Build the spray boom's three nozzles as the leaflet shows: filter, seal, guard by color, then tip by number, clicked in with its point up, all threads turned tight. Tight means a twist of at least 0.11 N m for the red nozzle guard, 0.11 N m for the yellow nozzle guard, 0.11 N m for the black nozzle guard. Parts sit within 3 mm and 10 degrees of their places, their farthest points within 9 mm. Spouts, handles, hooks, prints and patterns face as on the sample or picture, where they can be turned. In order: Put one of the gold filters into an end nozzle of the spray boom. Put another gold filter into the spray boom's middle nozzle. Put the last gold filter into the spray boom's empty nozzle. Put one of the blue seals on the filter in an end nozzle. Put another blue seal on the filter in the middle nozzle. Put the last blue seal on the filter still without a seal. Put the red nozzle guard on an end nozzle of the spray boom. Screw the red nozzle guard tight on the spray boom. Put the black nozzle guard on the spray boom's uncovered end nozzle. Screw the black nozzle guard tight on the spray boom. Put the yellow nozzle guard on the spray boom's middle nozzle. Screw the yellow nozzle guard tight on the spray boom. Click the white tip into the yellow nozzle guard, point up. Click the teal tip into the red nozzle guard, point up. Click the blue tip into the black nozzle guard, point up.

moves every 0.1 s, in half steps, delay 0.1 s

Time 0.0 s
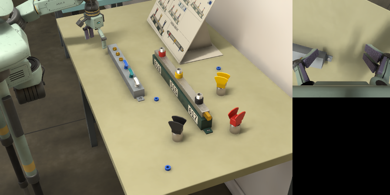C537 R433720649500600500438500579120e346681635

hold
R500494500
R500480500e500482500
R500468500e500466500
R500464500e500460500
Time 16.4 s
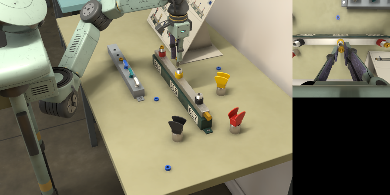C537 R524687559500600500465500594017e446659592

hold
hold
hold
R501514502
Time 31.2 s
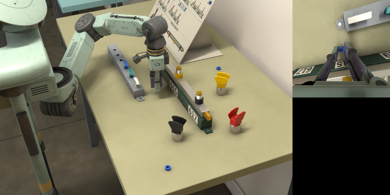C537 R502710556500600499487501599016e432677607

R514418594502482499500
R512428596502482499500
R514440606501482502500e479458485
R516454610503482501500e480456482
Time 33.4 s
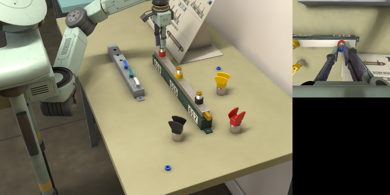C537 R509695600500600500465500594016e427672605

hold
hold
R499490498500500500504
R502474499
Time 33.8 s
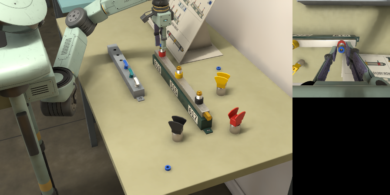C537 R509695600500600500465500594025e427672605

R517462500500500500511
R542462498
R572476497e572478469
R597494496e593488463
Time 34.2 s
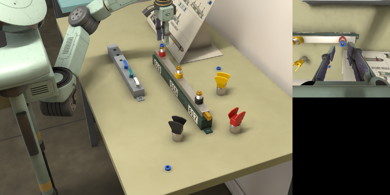C537 R515688600500600499465501594037e437668601

R610516495e600502460
R612536494e600514460
R605552495e590524462
R601564494e585528460
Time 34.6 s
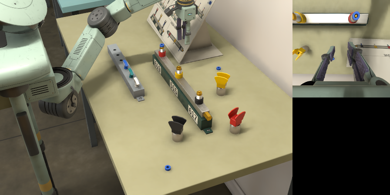C537 R537692599499600499465501594037e458670592

R599572495
R595574495
R587572496
R574566496
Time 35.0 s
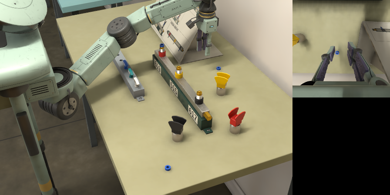C537 R555705597499600499465501594037e472675584

R555552498
R534536499
R520522501
hold
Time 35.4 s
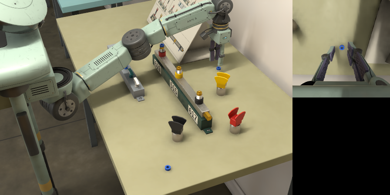C537 R567716596500600499465501594037e485682573

R503502501
hold
hold
hold
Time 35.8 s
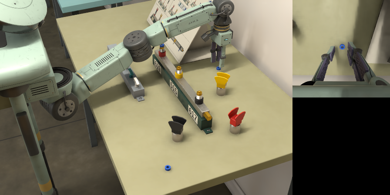C537 R568717597500600500465500594037e485682572

R503518503
R505534507
R504538505
R503528501
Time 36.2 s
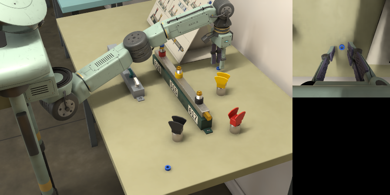C537 R569721598500600500465500594037e485684573

R500514500
hold
hold
R500500500500500500476
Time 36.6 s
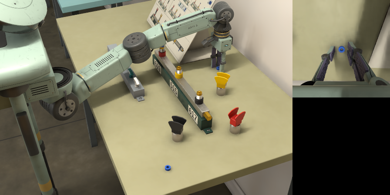C537 R569724598500600500465500594037e484686575

hold
hold
hold
hold
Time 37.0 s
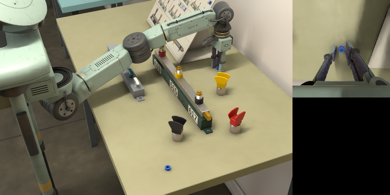C537 R569724598500600500465500594023e484686575

hold
hold
R500500500500500500496
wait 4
R499484498
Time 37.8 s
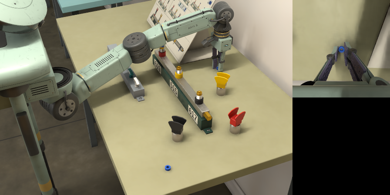C537 R569724598500600500465500594016e484686575

R497466497
R487440488
R471424477e477454511
R454422460
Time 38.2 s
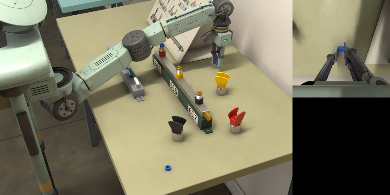C537 R566713595500600500465500594016e482680575

R438430447
R426442439
R420454435
R419462431e436474540
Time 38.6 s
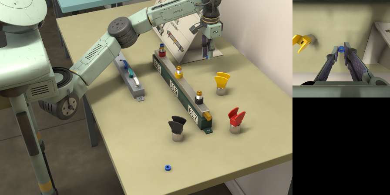C537 R553701584501600501465499594016e471674585

R417464427e439472531
R418466429e448480525
R421468430e452480519
R431474439e462482513
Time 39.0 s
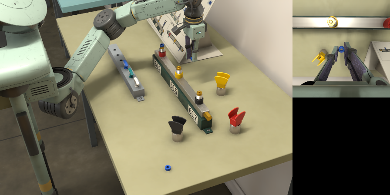C537 R534693568501600501465500594016e455668593

R441480450e471484507
R457490463
R473498476
R487502488
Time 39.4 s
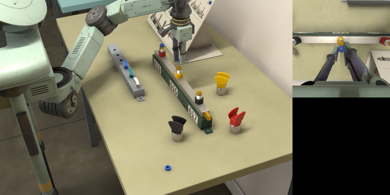C537 R524690559501600500465500594016e449665595

hold
hold
hold
R500510500
R500520500
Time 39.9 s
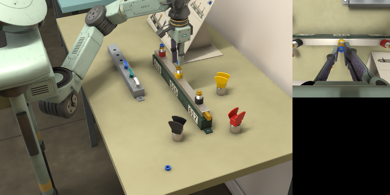C537 R524691559500600500465500594016e449666595

R501522502
R503518501
R500512500
R500504500
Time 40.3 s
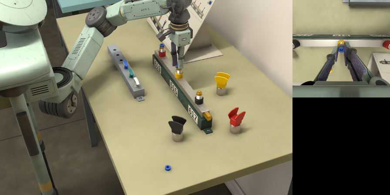C537 R524695559500600500465500594016e449668596

hold
hold
R500502500500500500510
R500502500500500500509
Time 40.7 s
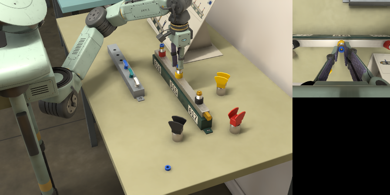C537 R524695559500600500465500594018e449668596

hold
hold
R500490500500500500504
R499476498
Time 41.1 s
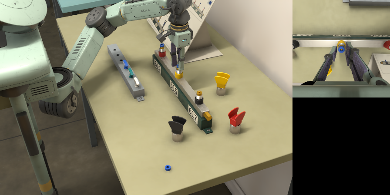C537 R524695559500600500465500594025e449668596

R497470482
R494472453e510476481
R490482422500500500508e516472474
R485496398e521476472
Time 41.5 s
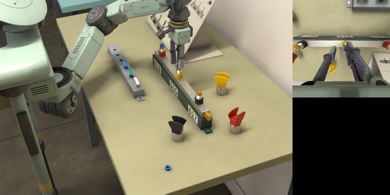C537 R523689553500600500465500594030e450665594

R481506383e528480467
R481512381e543494468
R482514380e558508466
R483516382e559506459
